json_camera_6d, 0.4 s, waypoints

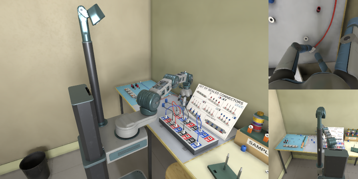R 480 131 1378, 7 90 43, 91 13 -41, 20, tips 0 -20 158, 124 0 138, 0 19 157, -124 0 138. Base. Camera 731, -5 -91 -40
{"arm": {"position": [0.480, 0.131, 1.378], "rotation": [0.419, -0.413, 0.809, 0.906, 0.126, -0.405], "gripper": 0.020, "thumb": [0.000, -0.020, 0.158], "index": [0.124, 0.000, 0.138], "middle": [0.000, 0.019, 0.157], "ring": [-0.124, 0.000, 0.138]}, "base": [0.000, 0.000, 0.000]}

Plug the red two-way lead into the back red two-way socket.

{"arm": {"position": [0.481, 0.146, 1.385], "rotation": [0.414, -0.416, 0.809, 0.908, 0.127, -0.399], "gripper": 0.020, "thumb": [0.000, -0.020, 0.158], "index": [0.124, 0.000, 0.138], "middle": [0.000, 0.019, 0.157], "ring": [-0.123, 0.000, 0.139]}, "base": [0.000, 0.000, 0.000]}
